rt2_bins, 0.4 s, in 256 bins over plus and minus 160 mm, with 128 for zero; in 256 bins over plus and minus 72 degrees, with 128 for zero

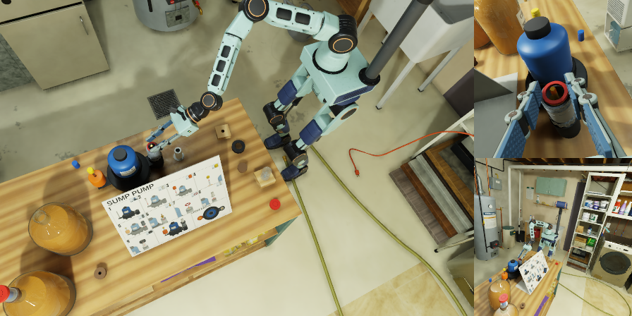R 822 51 176, 86 2 -52, 3 -100 0, 37. Base. Camera 862 679 1388, -23 -34 -91, -91 41 8

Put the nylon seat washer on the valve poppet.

0 128 129 123 128 128 128 255 128 128 128
